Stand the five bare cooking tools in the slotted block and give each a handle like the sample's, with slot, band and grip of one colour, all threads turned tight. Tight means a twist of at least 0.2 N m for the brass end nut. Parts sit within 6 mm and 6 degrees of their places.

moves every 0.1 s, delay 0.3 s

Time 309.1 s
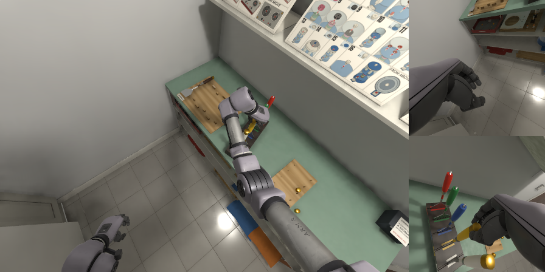C565 R560665354501600502600499496016t514530624i522560625m505562625r488543556l472540551e538626270 L414693234503598479507479402026t515474624i522432626m505432626r489460566l473462559e412620142

R500501499499507500500
hold
hold
R500500500500499501500t502511497i500494498m500495498
R499500500500499502500t501504499i500498499m500498499
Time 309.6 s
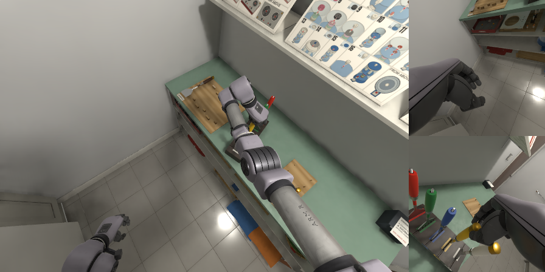C565 R561664353502600500590499456016t514530624i522560625m505562625r488543556l472540551e539610283 L414693234503598479507479402026t515474624i522432626m505432626r489460566l473462559e412620142

Rt500499500i500501500m500501500
R499500500500497501500
R500500500500486500500t500499500i500501500m500501500
R500501500500473500500i500501500m500501500
R499501499500458500500t500497500i500503500m500503500
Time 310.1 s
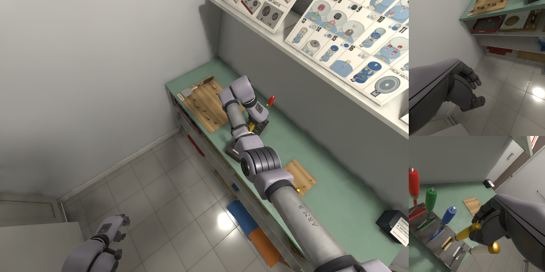C565 R560664353500600500590500457019t514528624i522561625m505563625r488543556l472540551e539611283 L414693235503598479507479403026t515474624i522432626m505432626r489460566l473462559e412620142

R499500500500447500500t500494500i501508500m500507500r500499503l500499502
R500500499500441500500t500494500m500507500r500499505l500499504
R500500499501440499500t500498500m500504500r500499505l500499504
R501500499501440499500r500499505l500499505
R501500499501439500500r500499505l500499504
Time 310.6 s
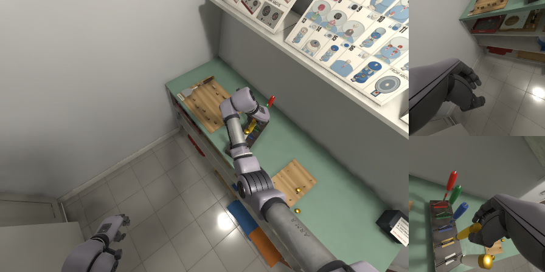C565 R560665353499600499597501523028t514524625i522567625m505568625r488542557l472539552e538627269 L414693234503598479507479403026t515474624i522432626m505432626r489460566l473462559e412620142

R501499500501439500500t500501500r500499504l500499504
R500499500501440501500r500499503
R500499500500439501500
R500499500500441501500
R500499501500440501500
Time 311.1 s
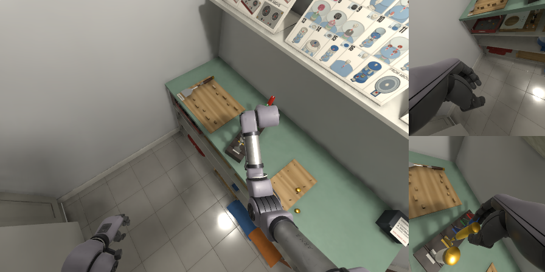C565 R560665353501600499524501597032t515523625i523570625m505570625r489541565l473538559e548641253 L414693234503598479507479403026t515474624i522432626m505432626r489460566l473462559e412620142

R501499500500439501500
R501498500500440502500
R501499500499441502500
R501499501499441501500
R501498501499443501500t500502500i500498500m500499500
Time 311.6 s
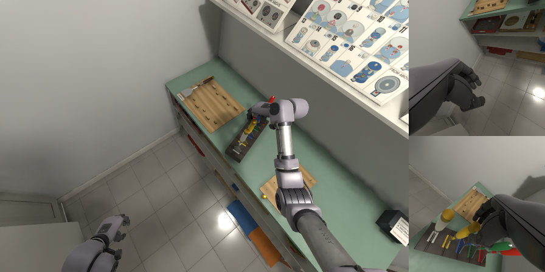C565 R560665352502600500425502566032t515523625i523570625m505570625r489540566l473538559e571636259 L414693234503598479507479402026t515474624i522432626m505432626r489460566l473462559e412620142

R500498500499452501500t500506500i500495500m500495500
R500498500499462501500
R500498499499477500500t500505500i500495500m500495500
Rt500505500i499495500m500495500
Rt500499500i500495500m500495500
